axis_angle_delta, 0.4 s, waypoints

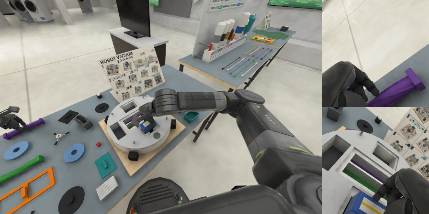R 385 -13 941, -5 0 -100, 87 49 -5, 18, tips 15 24 124, 15 70 125, 6 45 62, -10 43 56, -22 42 51. L 548 667 845, 0 0 -100, -87 -50 0, 12, tips 15 -28 125, 15 -68 126, 6 -43 75, -10 -40 66, -21 -39 59. Base. Head -11 46. Camera 93 -13 1377, 65 -14 -75, -20 -98 1

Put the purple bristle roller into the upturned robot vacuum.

right position: -0.4 0.1 -1.0; rotation: -0.02 -1.00 -0.05 4.1; gripper: 0.3; thumb: 0.2 2.2 -0.6; index: 0.4 -2.2 -0.6; middle: 0.0 0.0 0.0; ring: 0.0 0.0 0.0; little: 0.1 -0.1 0.1
left position: 0.0 0.0 0.0; gripper: 0.0; thumb: 0.1 -1.8 -0.5; index: 0.2 1.7 -0.5; middle: 0.0 0.0 -0.3; ring: 0.0 0.0 -0.3; little: 0.1 0.0 -0.2
base: 0.0 0.0 0.0
